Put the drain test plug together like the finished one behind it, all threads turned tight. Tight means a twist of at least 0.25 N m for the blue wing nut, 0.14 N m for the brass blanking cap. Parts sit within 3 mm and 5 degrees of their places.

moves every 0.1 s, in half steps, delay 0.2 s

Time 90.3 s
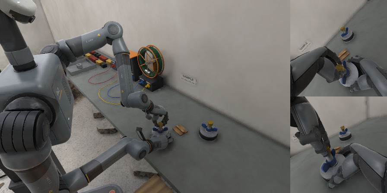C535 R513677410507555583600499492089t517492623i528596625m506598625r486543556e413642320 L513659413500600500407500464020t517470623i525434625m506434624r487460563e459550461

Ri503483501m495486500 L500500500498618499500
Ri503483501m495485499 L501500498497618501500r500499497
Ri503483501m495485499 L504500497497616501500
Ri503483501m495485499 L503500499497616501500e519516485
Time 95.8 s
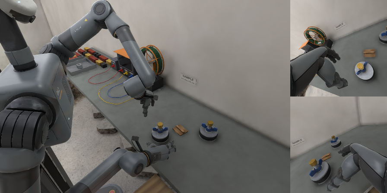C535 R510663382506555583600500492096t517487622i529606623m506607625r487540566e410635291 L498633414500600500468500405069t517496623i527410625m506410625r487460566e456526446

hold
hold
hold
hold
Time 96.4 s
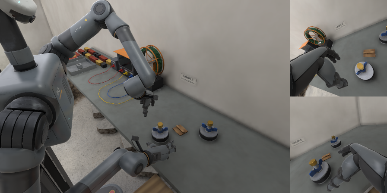C535 R510663382506555583600500492096t517487622i529606623m506607625r487540566e410635291 L498633414500600500468500405069t517496623i527410625m506410625r487460566e456526446

done
